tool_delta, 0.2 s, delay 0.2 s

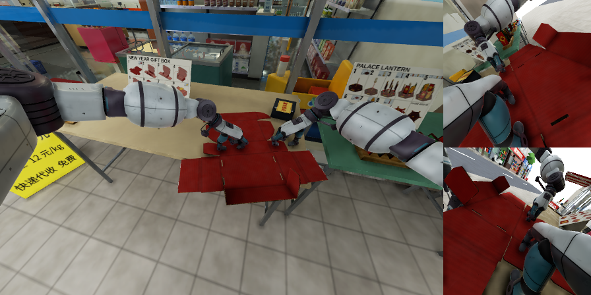R 307 545 510, -8 100 0, -99 -8 -9, 30, tips 24 23 134, 24 93 135, 8 54 93. L 49 545 483, 2 100 0, -100 1 -10, 29, tips 24 -24 133, 24 -92 135, 8 -54 93. Base. Head 0 48. Camera 1346, 0 74 67, 100 0 0

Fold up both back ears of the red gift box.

R500516504500500500501t500500500i500500500m500500500 L501501512498500500506t500501501i498492504m500500501 B500500500
